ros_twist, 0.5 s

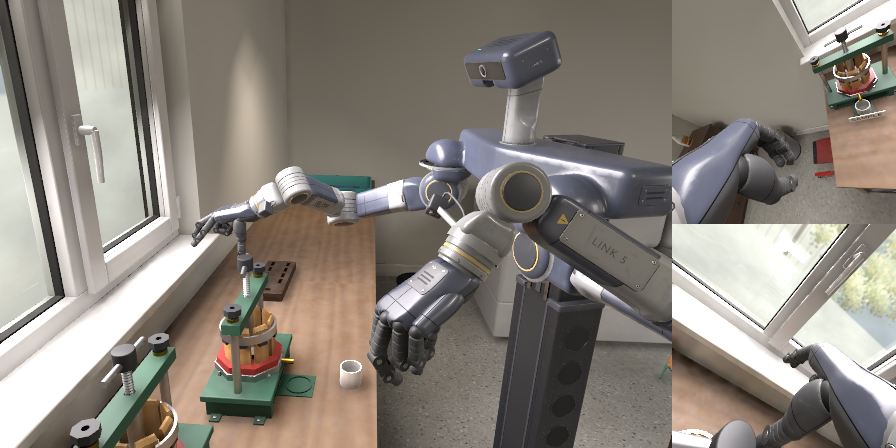R 635 -219 341, 33 -10 -94, 89 -29 34, 96, tips 17 -10 124, 23 104 125, 6 106 126, -10 41 66, -21 39 59. L 397 380 404, 0 0 -100, -98 -17 0, 16, tips 15 -31 125, 24 -63 125, 6 -63 125, -10 -41 66, -21 -39 60. Base. Camera 576 818 735, -20 -93 -31, -98 21 1

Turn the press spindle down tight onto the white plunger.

right_twist: {linear: {x: -0.066, y: 0.122, z: -0.005}, angular: {x: 0.00, y: 0.00, z: 0.00}}
right_gripper: {position: 0.096}
right_thumb: {thumb_x: -0.004, thumb_y: -0.003, thumb_z: -0.001}
right_index: {index_x: 0.000, index_y: 0.000, index_z: 0.000}
right_middle: {middle_x: 0.000, middle_y: 0.000, middle_z: 0.000}
right_ring: {ring_x: 0.000, ring_y: 0.000, ring_z: 0.000}
right_little: {little_x: 0.000, little_y: 0.000, little_z: 0.000}
left_twist: {linear: {x: 0.000, y: 0.000, z: 0.000}, angular: {x: 0.00, y: 0.00, z: 0.00}}
left_gripper: {position: 0.017}
left_thumb: {thumb_x: 0.000, thumb_y: 0.000, thumb_z: 0.000}
left_index: {index_x: 0.000, index_y: 0.000, index_z: 0.000}
left_middle: {middle_x: 0.000, middle_y: 0.000, middle_z: 0.000}
left_ring: {ring_x: 0.000, ring_y: 0.000, ring_z: 0.000}
left_little: {little_x: 0.000, little_y: 0.000, little_z: 0.000}
cmd_vel: {linear: {x: 0.000, y: 0.000}, angular: {z: 0.000}}
